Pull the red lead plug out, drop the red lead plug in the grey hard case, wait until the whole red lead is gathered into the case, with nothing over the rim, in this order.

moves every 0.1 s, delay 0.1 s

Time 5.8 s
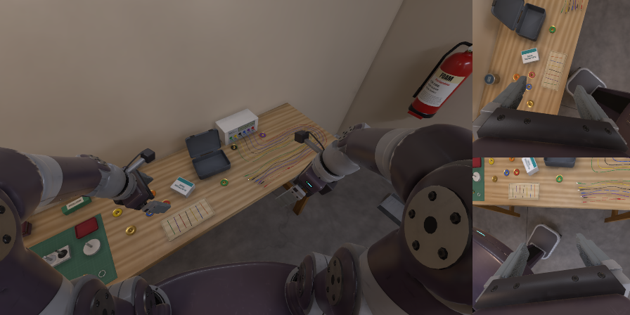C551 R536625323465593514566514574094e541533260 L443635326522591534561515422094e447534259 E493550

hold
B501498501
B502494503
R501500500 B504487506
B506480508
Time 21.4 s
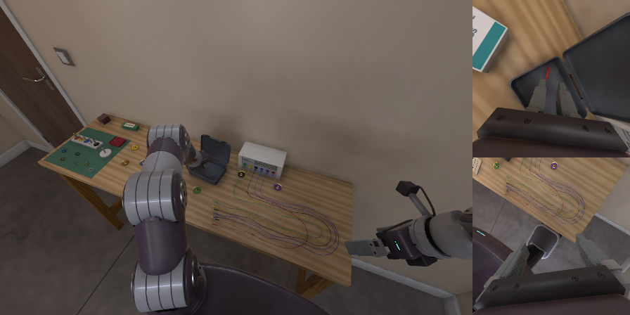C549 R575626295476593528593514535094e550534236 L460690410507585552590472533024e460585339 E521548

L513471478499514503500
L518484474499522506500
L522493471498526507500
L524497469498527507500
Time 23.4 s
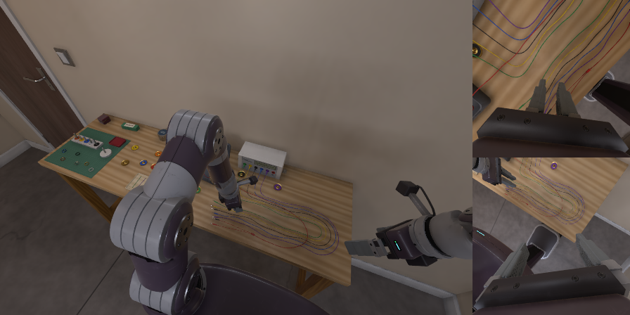C549 R575626295476593529593514535094e550534236 L503688347521598505501504400024e483567322 E521548

L518511471500526506500
L517510471500526506500
L517510472500526506500
L516510474499524506500
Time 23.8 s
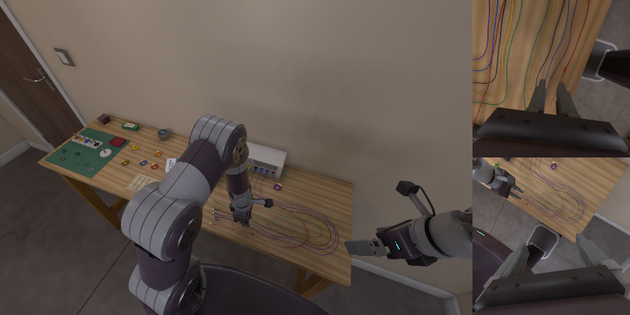C549 R575626295476593529593514535094e550534236 L511693335511599499461503408024e495569321 E521548

L512507479499519505500
L508505486500513503500
L504502493500507501500
hold
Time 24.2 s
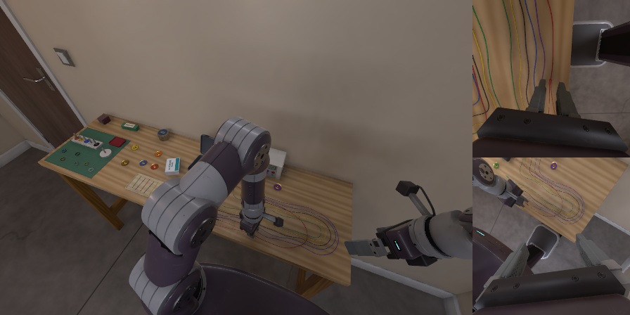C549 R575626295476593529593514535094e550534236 L515696329505600496443500418024e503570320 E521548

L499499499
hold
L499500500500499500489
L500502500500498500500
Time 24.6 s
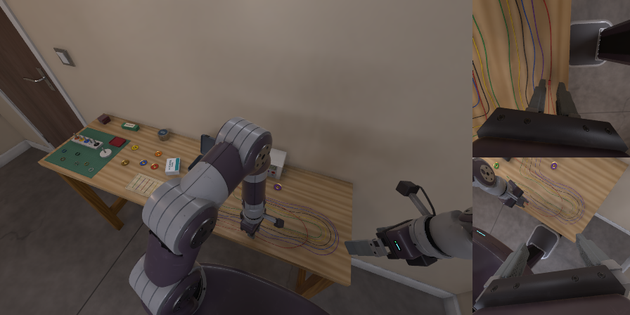C549 R575626295476593529593514535094e550534237 L515696329505600496443500418013e503570320 E521548

L500504500500498500500
L499504499500498500500
L500504500500497499500
L500505500500497499500
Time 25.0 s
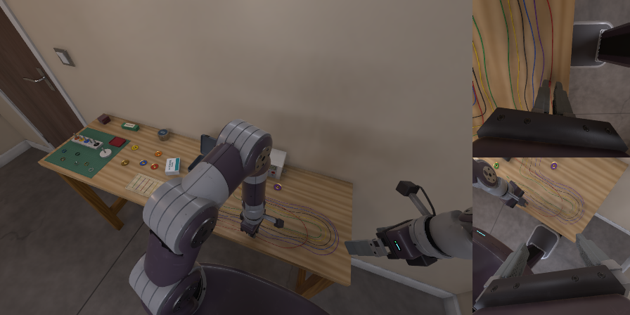C549 R575626295475593529593514535094e550534236 L515698329506600496446500416013e503573320 E521548

L500505500500497500500
L499505500500497500500
L500505500500497500500
L500504499
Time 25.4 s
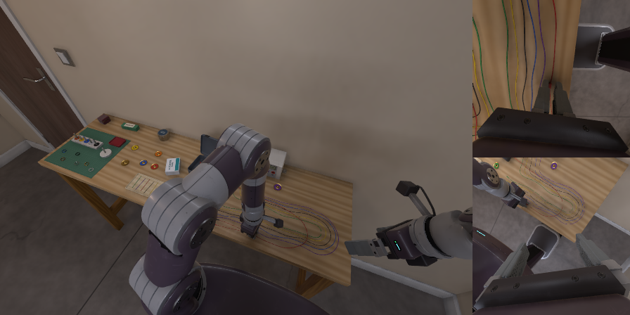C549 R575626295475593529593514535094e550534236 L515701329506600496450499414013e503575321 E521548

L500504499501498500500
L499505500
L499505500
L500505500
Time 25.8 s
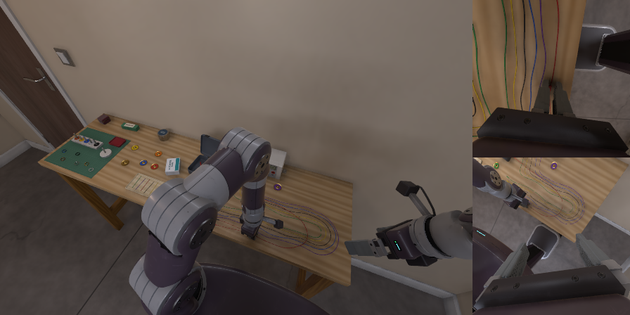C549 R575626295476593529593514535094e550534237 L515702329506600497451500413013e503577320 E521548

L500499500
hold
hold
hold
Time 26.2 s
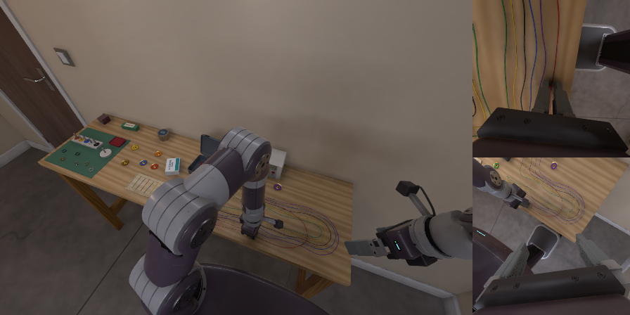C549 R575626295475593529593514535094e550534236 L515702329506600497451500413013e503577320 E521548

hold
hold
L500499499500500500487
hold
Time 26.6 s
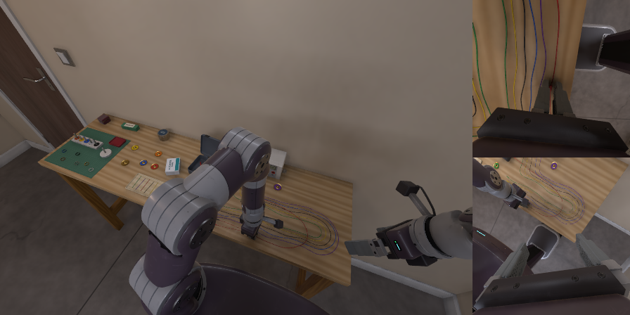C549 R575626295476593529593514535094e550534236 L515702329506600497451500413005e503577320 E521548

hold
hold
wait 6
L499500500
L498500500
